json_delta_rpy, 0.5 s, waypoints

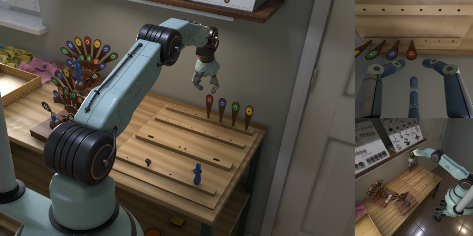R 757 18 181, 31 0 -95, 47 87 15, 43, tips 0 -29 147, 26 15 146, -26 15 146. Base. Camera -489 -481 919, 74 38 -56, 47 -88 3

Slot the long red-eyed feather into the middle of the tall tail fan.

{"arm": {"position": {"x": 0.0, "y": 1.4, "z": -0.1}, "rotation": {"roll": -0.1, "pitch": 0.0, "yaw": 0.0}, "index": {"index_x": 0.8, "index_y": 0.4, "index_z": 0.1}, "middle": {"middle_x": 0.1, "middle_y": 0.0, "middle_z": -0.1}}, "base": {"forward": 0.0, "left": -8.8, "turn_left": 0.0}}
